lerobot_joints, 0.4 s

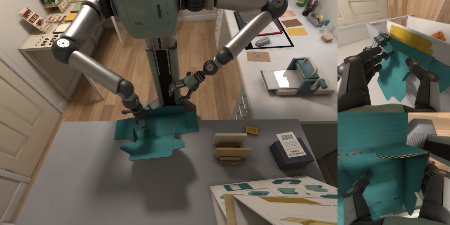R joints 88 15 -115 88 -64 11 -23, 469 -52 851, -19 7 -98, -98 -11 19, 100, tips 0 -60 145, 23 59 147, 0 58 146, -23 58 147. L joints 78 77 -121 132 -8 1 36, 378 123 942, 28 -78 -56, 10 60 -79, 54, tips 0 37 145, 23 -35 146, 0 -35 147, -23 -36 146. Torso joints 786. Base. Camera 981 195 1666, -56 -12 -82, -5 99 -11
{"right_j1.pos": 88.4, "right_j2.pos": 15.5, "right_j3.pos": -115.3, "right_j4.pos": 87.8, "right_j5.pos": -64.0, "right_j6.pos": 11.2, "right_j7.pos": -23.2, "right_grip.pos": 79, "right_thumb_x.pos": 0.0, "right_thumb_y.pos": -59.7, "right_thumb_z.pos": 144.6, "right_index_x.pos": 23.0, "right_index_y.pos": 58.5, "right_index_z.pos": 146.6, "right_middle_x.pos": 0.0, "right_middle_y.pos": 58.2, "right_middle_z.pos": 146.4, "right_ring_x.pos": -23.0, "right_ring_y.pos": 58.2, "right_ring_z.pos": 146.5, "left_j1.pos": 77.6, "left_j2.pos": 77.4, "left_j3.pos": -120.7, "left_j4.pos": 132.3, "left_j5.pos": -8.1, "left_j6.pos": 0.7, "left_j7.pos": 35.9, "left_grip.pos": 43, "left_thumb_x.pos": 0.0, "left_thumb_y.pos": 36.8, "left_thumb_z.pos": 145.2, "left_index_x.pos": 23.0, "left_index_y.pos": -35.4, "left_index_z.pos": 146.3, "left_middle_x.pos": 0.0, "left_middle_y.pos": -35.2, "left_middle_z.pos": 146.5, "left_ring_x.pos": -23.0, "left_ring_y.pos": -35.6, "left_ring_z.pos": 146.4, "t1.pos": 786.4, "forward.pos": 0.0, "left.pos": 0.0, "turn_left.pos": 0.0}

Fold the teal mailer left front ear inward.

{"right_j1.pos": 87.0, "right_j2.pos": 13.9, "right_j3.pos": -116.2, "right_j4.pos": 83.5, "right_j5.pos": -64.2, "right_j6.pos": 14.4, "right_j7.pos": -25.9, "right_grip.pos": 90, "right_thumb_x.pos": 0.0, "right_thumb_y.pos": -73.6, "right_thumb_z.pos": 142.6, "right_index_x.pos": 23.0, "right_index_y.pos": 58.1, "right_index_z.pos": 146.3, "right_middle_x.pos": 0.0, "right_middle_y.pos": 57.7, "right_middle_z.pos": 146.6, "right_ring_x.pos": -23.0, "right_ring_y.pos": 57.8, "right_ring_z.pos": 146.6, "left_j1.pos": 72.6, "left_j2.pos": 70.5, "left_j3.pos": -121.1, "left_j4.pos": 123.5, "left_j5.pos": -2.1, "left_j6.pos": 1.7, "left_j7.pos": 38.2, "left_grip.pos": 43, "left_thumb_x.pos": 0.0, "left_thumb_y.pos": 37.2, "left_thumb_z.pos": 145.2, "left_index_x.pos": 23.0, "left_index_y.pos": -35.6, "left_index_z.pos": 146.3, "left_middle_x.pos": 0.0, "left_middle_y.pos": -34.2, "left_middle_z.pos": 145.7, "left_ring_x.pos": -23.0, "left_ring_y.pos": -35.4, "left_ring_z.pos": 146.7, "t1.pos": 786.8, "forward.pos": 0.1, "left.pos": 0.0, "turn_left.pos": 0.0}
